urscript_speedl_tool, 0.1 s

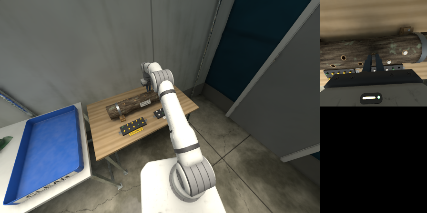R -105 629 766, 0 100 0, 86 0 50, 11. Camera 793, 0 75 67, 100 0 0

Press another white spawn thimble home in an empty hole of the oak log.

speedl(in_tool([-0.007, 0.000, 0.027, 0.00, 0.00, 0.00]), a=5)
rq_move(234)
